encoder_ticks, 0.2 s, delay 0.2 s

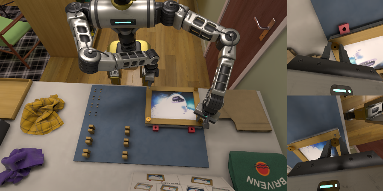R joints 88 -15 -108 99 -95 73 -147, 233 128 924, -1 -1 -100, -99 14 0, 25. L joints 80 61 -104 81 -92 67 167, 465 394 881, 1 0 -100, -57 -82 0, 25. Torso joints 482. Base. Camera 809 80 1726, -52 1 -86, 2 100 0
3047,1879,816,3175,972,2879,375,25,2957,2737,867,2968,1005,2806,3946,25,482,0,0,2048

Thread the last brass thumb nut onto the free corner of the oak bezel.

3042,1878,807,3172,965,2871,342,0,2955,2736,866,2966,1006,2807,3945,0,482,0,0,2048
